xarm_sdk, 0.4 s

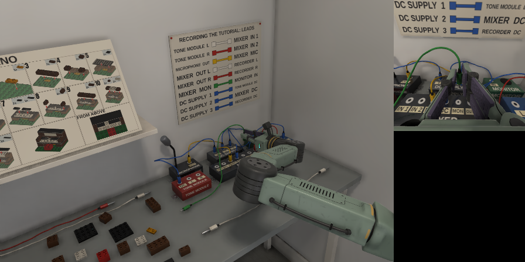R 881 -284 148, 98 -18 -12, -18 -98 2, 11. Base. Camera 226 595 706, 66 -61 -43, -70 -71 -8
arm.set_servo_cartesian([880.8, -284.5, 148.1, 171.0, -83.2, -1.6])
arm.set_gripper_position(81)
base.move(0.0, 0.0, 0.0)

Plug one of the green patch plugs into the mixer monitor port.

arm.set_servo_cartesian([886.1, -284.1, 99.6, 178.3, -83.9, -10.4])
arm.set_gripper_position(43)
base.move(0.0, 0.2, 0.0)
